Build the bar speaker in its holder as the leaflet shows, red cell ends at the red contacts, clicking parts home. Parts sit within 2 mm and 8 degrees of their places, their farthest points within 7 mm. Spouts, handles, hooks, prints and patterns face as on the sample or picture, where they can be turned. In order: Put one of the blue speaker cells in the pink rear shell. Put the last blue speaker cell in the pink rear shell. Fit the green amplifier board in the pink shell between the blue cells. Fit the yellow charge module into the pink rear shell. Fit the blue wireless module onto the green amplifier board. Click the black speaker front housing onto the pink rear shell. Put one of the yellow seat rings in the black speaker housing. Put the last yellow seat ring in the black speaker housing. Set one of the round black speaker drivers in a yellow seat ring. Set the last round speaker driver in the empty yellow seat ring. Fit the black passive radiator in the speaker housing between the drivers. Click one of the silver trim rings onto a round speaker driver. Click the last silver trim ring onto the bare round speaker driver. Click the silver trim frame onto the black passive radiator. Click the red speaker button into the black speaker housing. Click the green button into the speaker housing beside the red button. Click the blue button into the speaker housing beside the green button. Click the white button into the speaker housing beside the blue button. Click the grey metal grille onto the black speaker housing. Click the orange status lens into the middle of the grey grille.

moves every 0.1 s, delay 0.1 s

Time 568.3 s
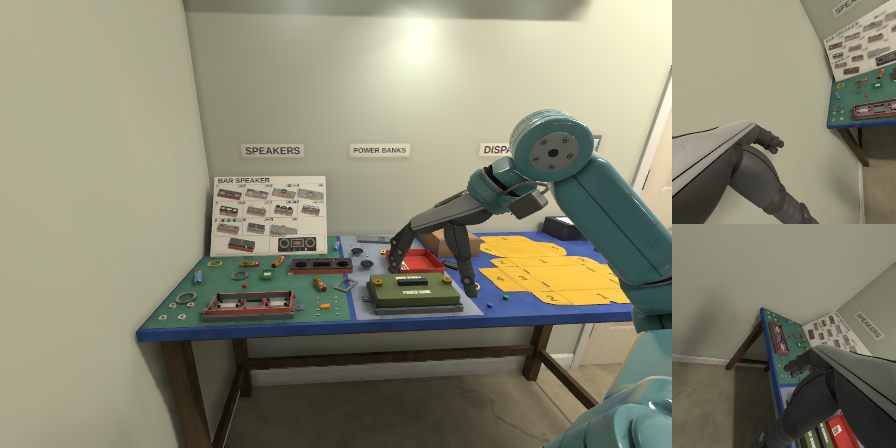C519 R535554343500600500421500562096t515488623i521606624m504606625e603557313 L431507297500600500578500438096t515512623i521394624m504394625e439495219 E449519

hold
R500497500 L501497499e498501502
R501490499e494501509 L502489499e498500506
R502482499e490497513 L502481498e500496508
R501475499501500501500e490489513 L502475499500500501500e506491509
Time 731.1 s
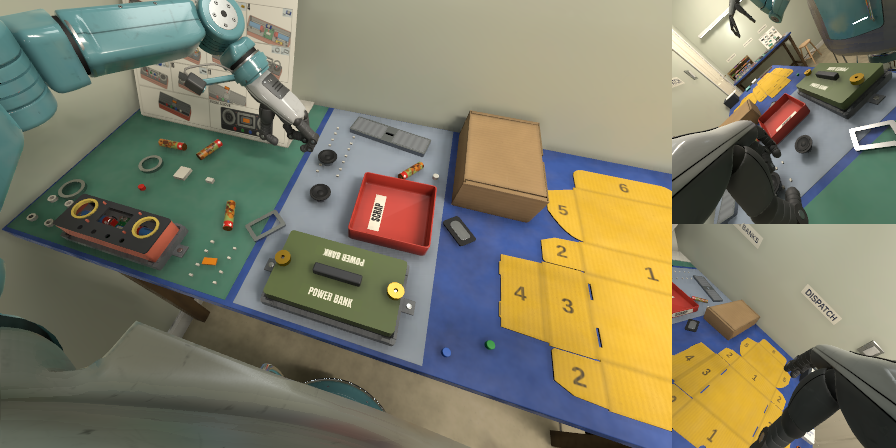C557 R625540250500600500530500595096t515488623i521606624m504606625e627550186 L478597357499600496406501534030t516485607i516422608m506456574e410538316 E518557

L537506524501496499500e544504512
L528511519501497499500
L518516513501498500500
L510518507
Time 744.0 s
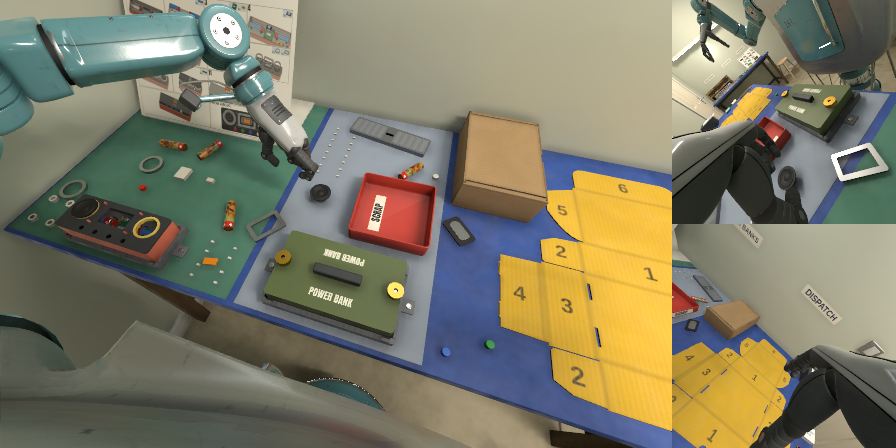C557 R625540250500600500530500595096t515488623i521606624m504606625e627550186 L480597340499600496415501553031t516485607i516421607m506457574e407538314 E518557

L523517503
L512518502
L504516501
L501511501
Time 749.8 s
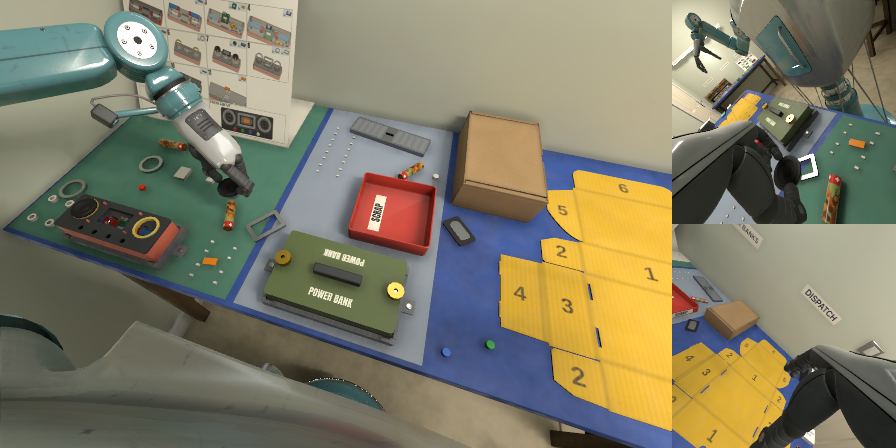C557 R625540250500600500530500595096t515488623i521606624m504606625e627550186 L450595327500600497415501553023t516480607i516427608m506455564e385537297 E518557

L447500482
L448500483499500500500
L453502484
L459503486
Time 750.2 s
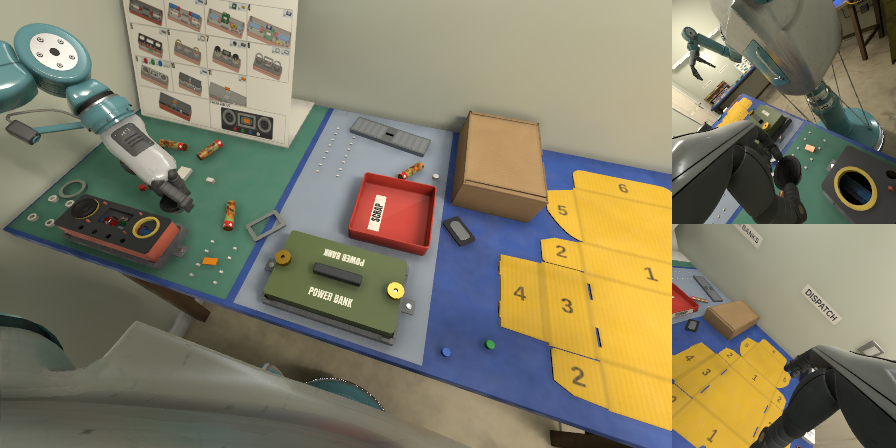C557 R625540250500600500530500595096t515488623i521606624m504606625e627550186 L428596319500600497415502552023t516480607i516427608m506455564e374537279 E518557

L468506489
L475509492
L486512495
L494511498
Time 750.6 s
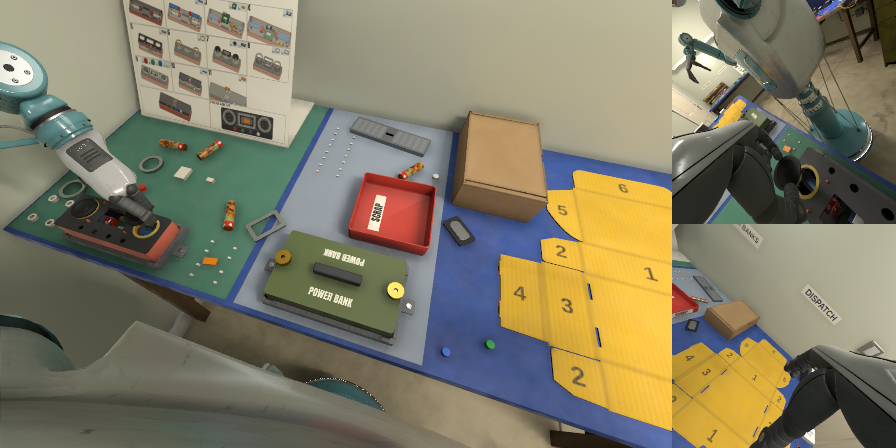C557 R625540250500600500530500595096t515488623i521606624m504606625e627550186 L416599315500600497415502552023t516480607i516427608m506455564e370538270 E518557

L498507500
L500503500
hold
hold
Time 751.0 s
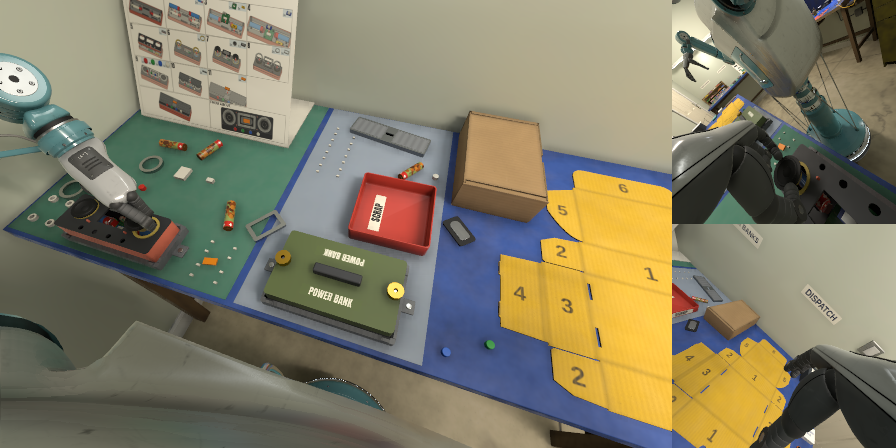C557 R625540250500600500530500595096t515488623i521606624m504606625e627550186 L415601314500600497415502552023t516480607i516427608m506455564e370538269 E518557

hold
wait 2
L500504500
L500509500
L499510500
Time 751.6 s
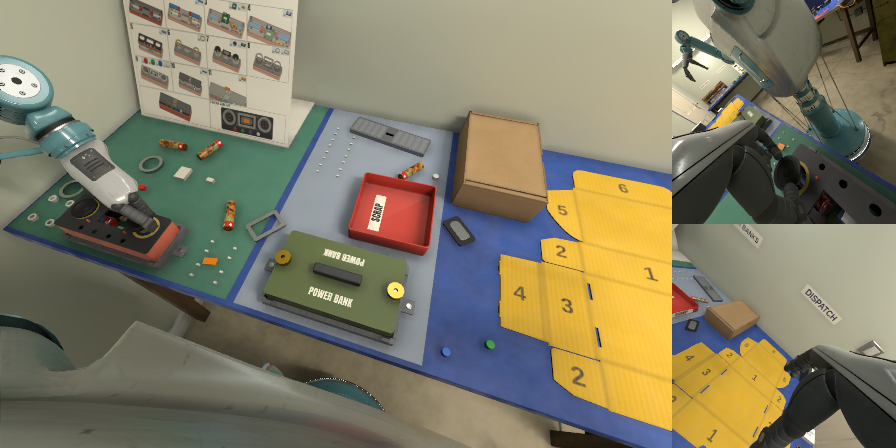C557 R625540250500600500530500595096t515488623i521606624m504606625e627550186 L415602314500600497415502553023t516480607i516427608m506455564e370538269 E518557

L500509500
L500506500
L500504500
L500503500
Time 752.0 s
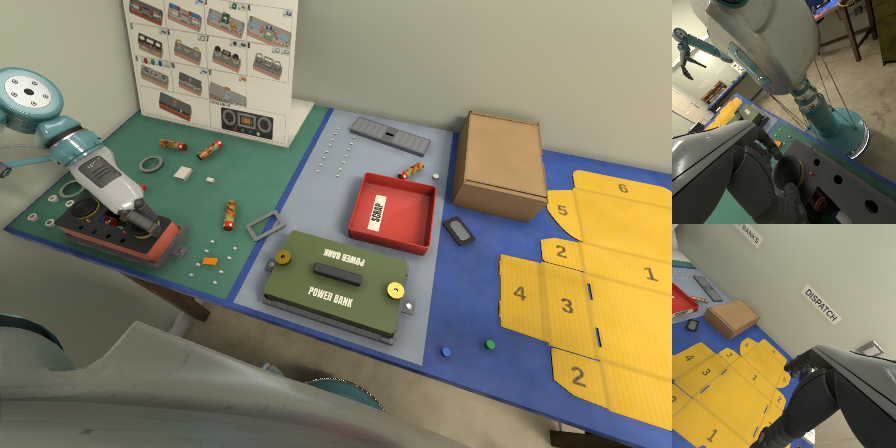C557 R625540250500600500530500595096t515488623i521606624m504606625e627550186 L415606314500600497415502553023t516480607i516427608m506455564e370538270 E518557

L500503500
L500503500
L500502500
L500502500
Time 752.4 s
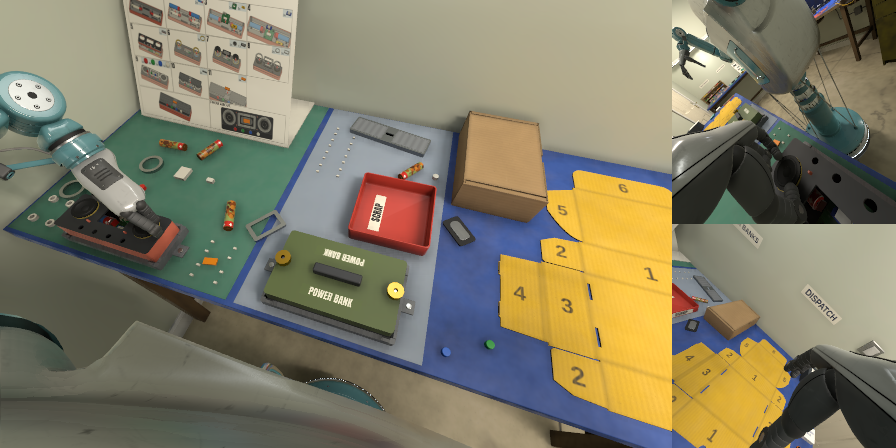C557 R625540250500600500530500595096t515488623i521606624m504606625e627550186 L415607314500600497415502553024t516480607i517427608m506455564e370538270 E518557

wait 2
L500501500t500494498i501507498
L500500500t500500501i500501500
Lt500501500i500499500
Lt500502500i500498500
L500500500t499503500i499497500
L500499500t499504500i499495500m500500502
L500494500t500503500m500501505
L500489500m500500506
L500486500m500500506
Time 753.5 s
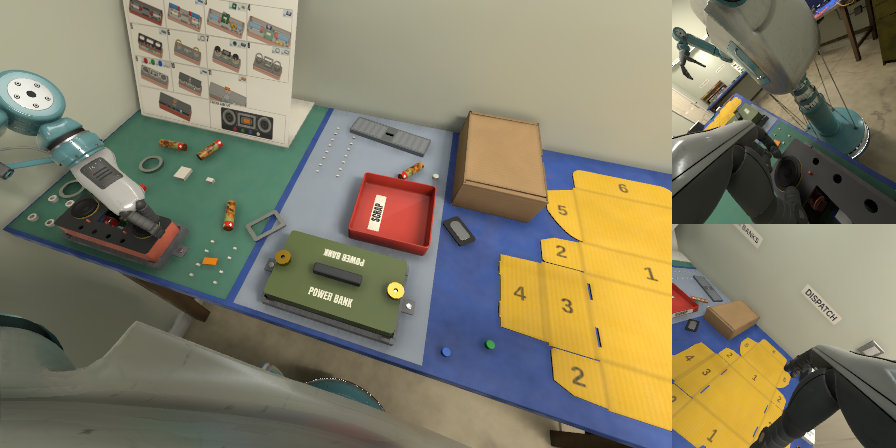C557 R625540250500600500530500595096t515488623i521606624m504606625e627550186 L415606314500600497415502553030t516484607i516423608m506456566e370538270 E518557

L500487500m500500505
L500491500m500501504
hold
hold
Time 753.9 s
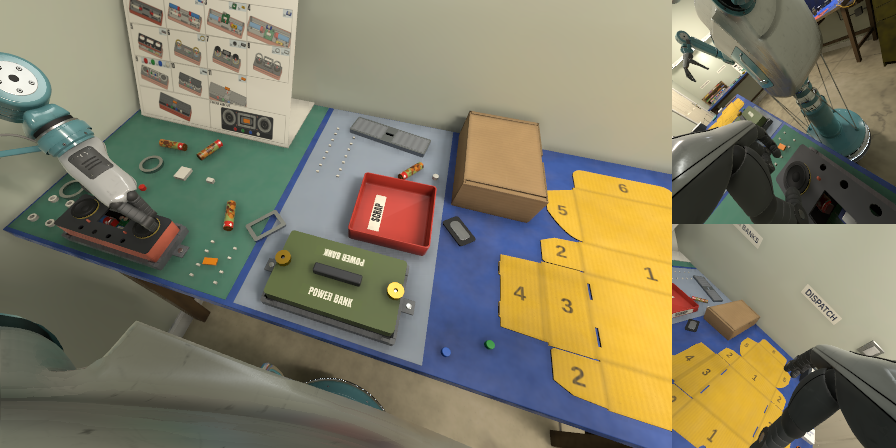C557 R625540250500600500530500595096t515488623i521606624m504606625e627550186 L415601314500600497415502552030t516485607i516422608m506456573e370537269 E518557

Lm500500501
hold
L505497500500499500500t500499500i500501500
L513492500500498500500t500496499i501503499m500500499
L526490501500495500500t500499500i500501500m500499500
L539493502500492500500t500496499i500504499m500500499
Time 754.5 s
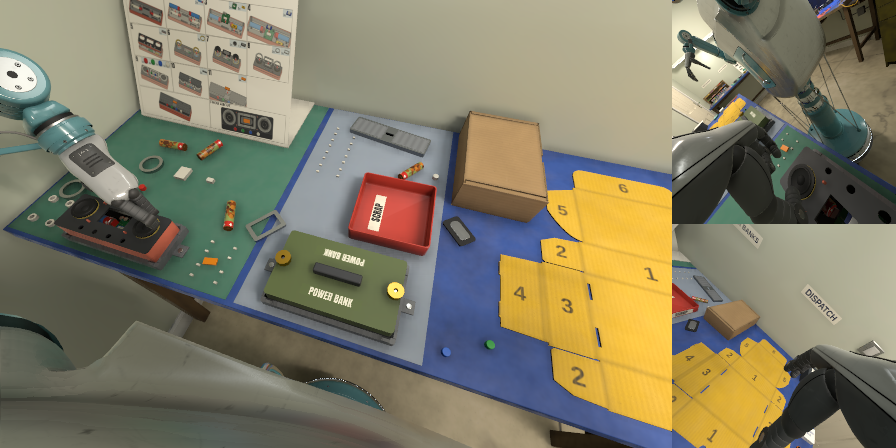C557 R625540250500600500530500595096t515488623i521606624m504606625e627550186 L417599314500600497414502551029t516484607i516423608m506457574e370537269 E518557

L549497502500490500500t500499500i500501500m500500501
L554499502500490499500t500499500
L557499501500489499500t500501500i500499500
L557500502500489500500
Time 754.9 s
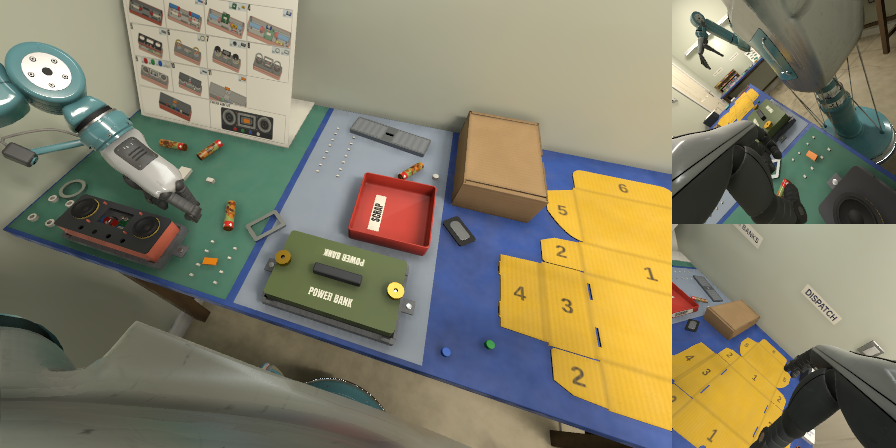C557 R625540250500600500530500595096t515488623i521606624m504606625e627550186 L436597315500600497408501540025t516481606i516425607m506457574e372538276 E518557

L557500502500489500500e517499532
L558500502500489499500e520497533
L557499502501489499500e524496534
L557500502500489499500
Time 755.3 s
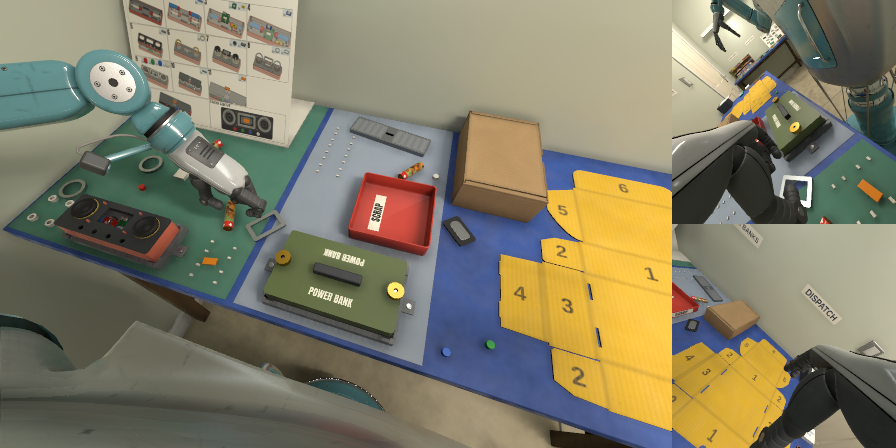C557 R625540250500600500530500595096t515488623i521606624m504606625e627550186 L460597316500600497403501525026t516482606i516424607m506457575e379537289 E518557

L557500502500489499500
L558500502500488499500
L558500502501488500500e543494535
L557500503501489500500e548493533
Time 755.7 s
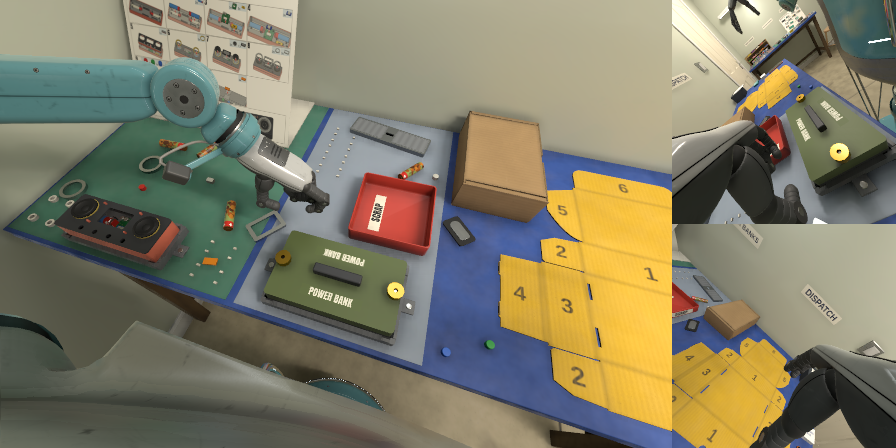C557 R625540250500600500530500595096t515488623i521606624m504606625e627550186 L484597317501600496400501509026t516482606i516424607m506457575e392537304 E518557

L557500503500489500500e550494529
L557500503500489499500e551497524
L558500503501489499500e554499521
L558500503501489500500e556501517
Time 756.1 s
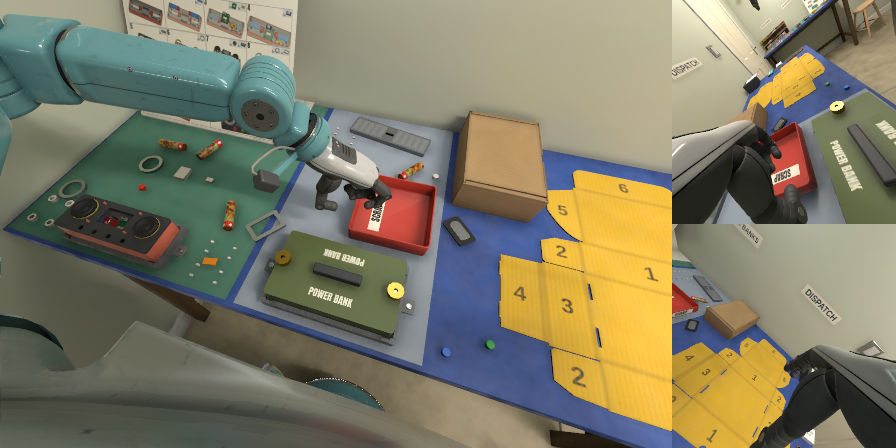C557 R625540250500600500530500595096t515488623i521606624m504606625e627550186 L508597318501600496400501493026t516482606i516424607m506457575e413534317 E518557

L558500503501488500500e556502512
L557499503501488499500e555502507
L556501503500489499500e556503502
L556502504500489500500
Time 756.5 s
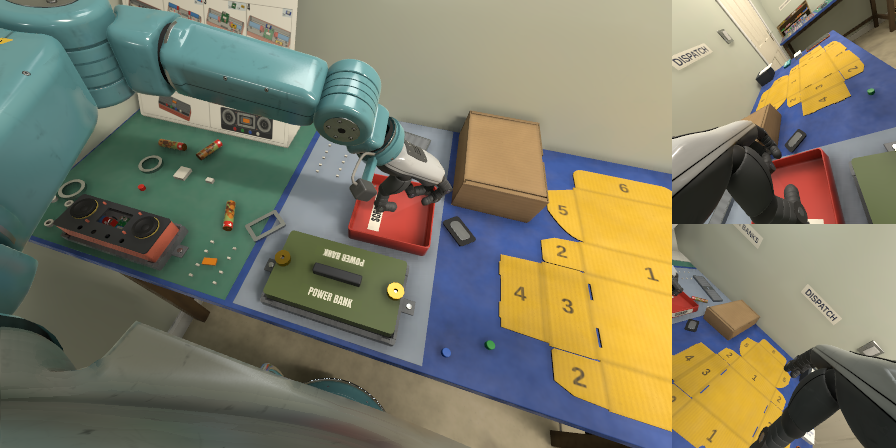C557 R625540250500600500530500595096t515488623i521606624m504606625e627550186 L532596319502600497403501477026t516482606i516424607m506457575e437534322 E518557

L552505503501489500500
L544511502501490500500
L532518502501493500500
L518522503
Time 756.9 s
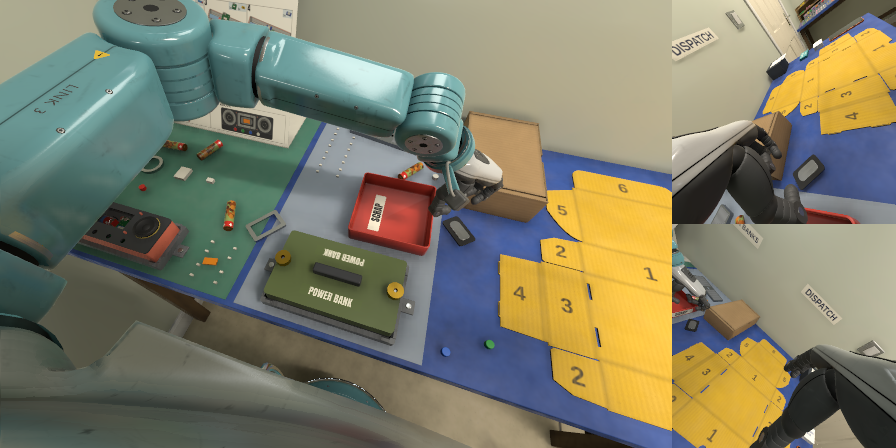C557 R625540250500600500530500595096t515488623i521606624m504606625e627550186 L554599320502600496407500463026t516482606i516424607m506457575e459538321 E518557

L508523502
L503518502
L501511501
L500505500
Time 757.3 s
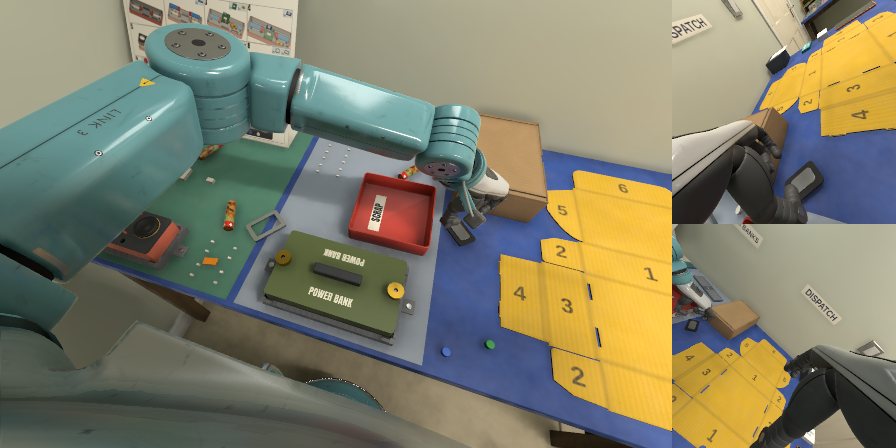C557 R625540250500600500530500595096t515488623i521606624m504606625e627550186 L559607321502600497408500460026t516482606i516424607m506457575e465544319 E518557

hold
hold
hold
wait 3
L500506501e501500500
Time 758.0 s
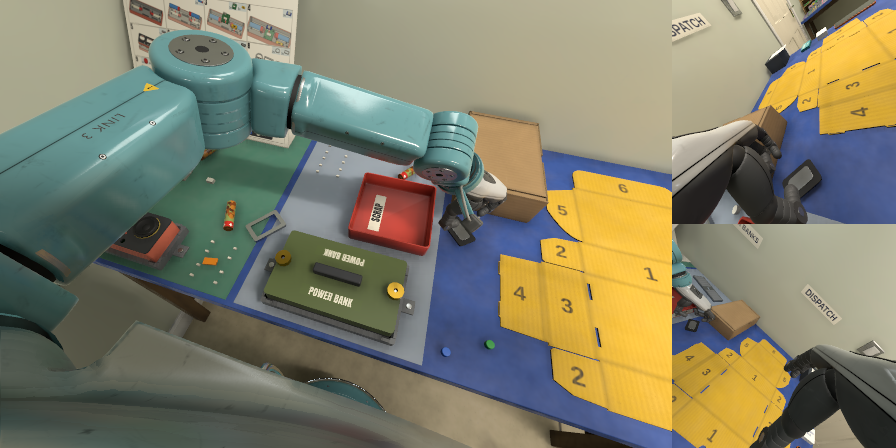C557 R625540250500600500530500595096t515488623i521606624m504606625e627550186 L559609321502600497408501460026t516482606i516424607m506457575e465544319 E518557

L500513502
L501517501
L501517500
L500515500
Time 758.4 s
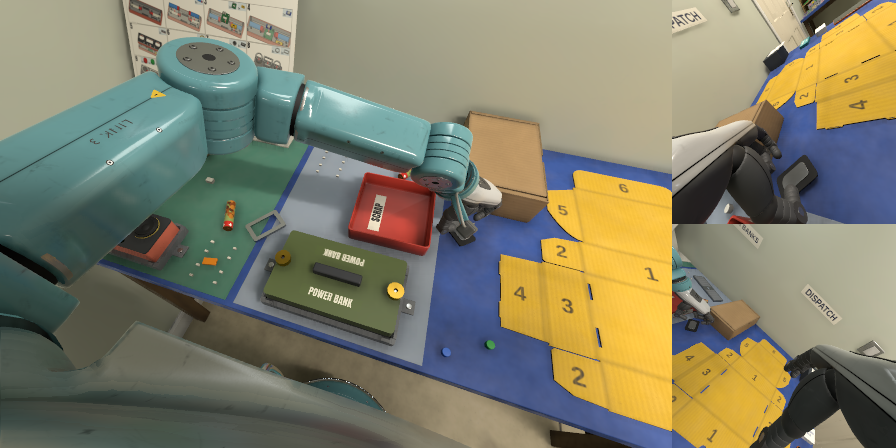C557 R625540250500600500530500595096t515488623i521606624m504606625e627550186 L559614321502600497408501461026t516482606i516424607m506457575e465546318 E518557

L500513500
L500507500
L500503500
hold
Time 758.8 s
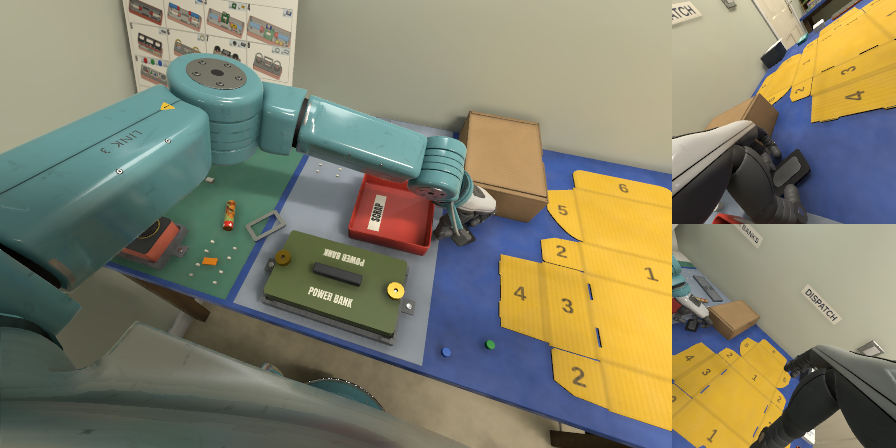C557 R625540250500600500530500595096t515488623i521606624m504606625e627550186 L559618321502600497408501460026t516482606i516424607m506457575e466549317 E518557

hold
Lt500496500i500505500
hold
Lt501496500
Li501505500
Lt501498500
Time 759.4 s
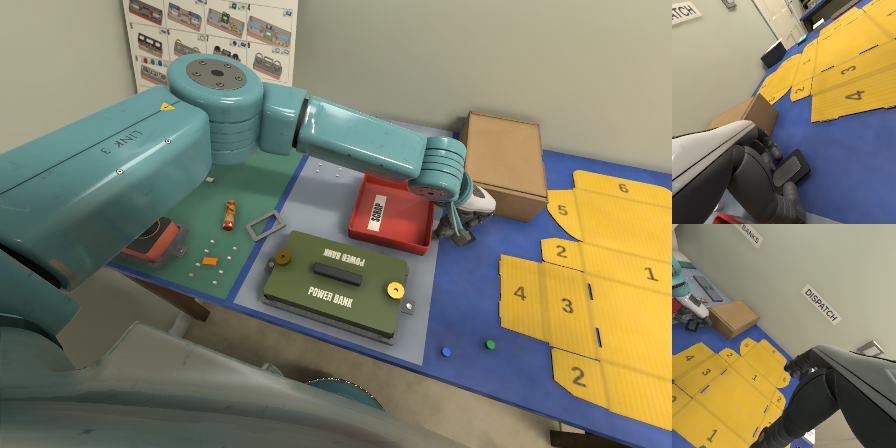C557 R625540250500600500530500595096t515488623i521606624m504606625e627550186 L559618321502600497408501460021t516478606i517429607m506457575e466550317 E518557

Lt500503500i500500501
Lt499499499i500502499m500500498
Lt500495498i501505497m500500497
Lt500491498i501509497m500500497
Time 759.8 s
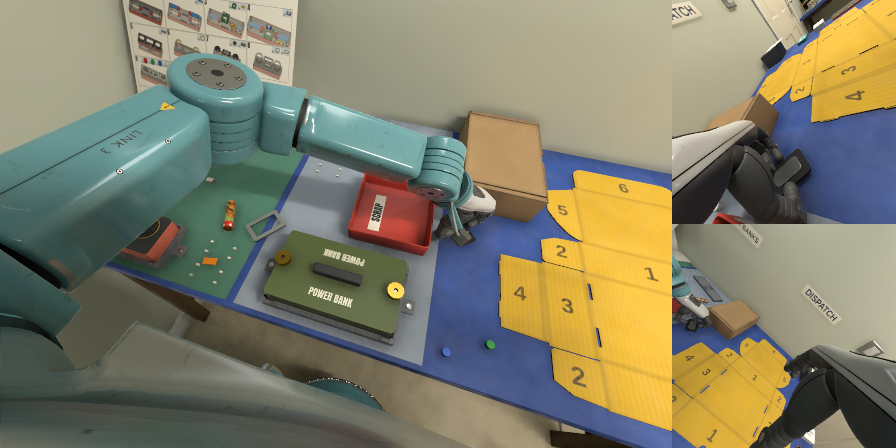C557 R625540250500600500530500595096t515488623i521606624m504606625e627550186 L559618321502600497408501460020t517479606i517431608m506456574e466549317 E518557

Lm500500497
Lm500500497
Li502510496m500500497
Lm500500497
